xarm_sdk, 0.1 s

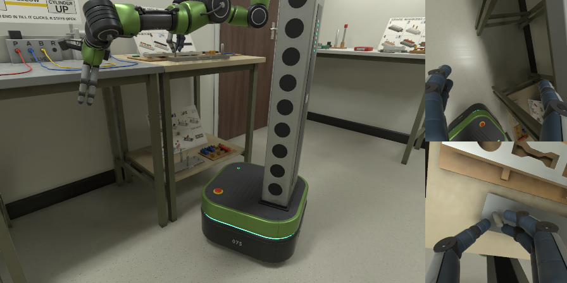R 423 54 909, 14 -15 -98, -1 -99 15, 16, tips 0 -17 144, 12 19 147, -12 14 146. L 387 587 823, 44 6 -90, 72 -62 31, 126, tips 0 75 145, 12 -74 147, -12 -74 147. Base. Camera -309 1108 974, 42 -82 -39, -89 -46 1
right.set_servo_cartesian([422.9, 54.0, 909.1, 171.5, -7.9, 0.5])
right.set_gripper_position(110)
right.move_thumb(0.0, -16.8, 144.4)
right.move_index(11.5, 18.8, 146.8)
right.move_middle(-11.5, 14.4, 145.5)
left.set_servo_cartesian([386.8, 586.9, 822.7, 160.9, -18.3, 55.2])
left.set_gripper_position(850)
left.move_thumb(0.0, 75.2, 145.4)
left.move_index(11.5, -74.1, 146.5)
left.move_middle(-11.5, -74.1, 146.5)
base.move(0.0, 0.0, 0.0)

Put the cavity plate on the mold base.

right.set_servo_cartesian([422.9, 54.0, 908.9, 171.5, -7.9, 0.5])
right.set_gripper_position(134)
right.move_thumb(0.0, -18.2, 145.8)
right.move_index(11.5, 18.3, 147.0)
right.move_middle(-11.5, 17.4, 146.2)
left.set_servo_cartesian([386.7, 586.9, 822.6, 160.9, -18.4, 55.2])
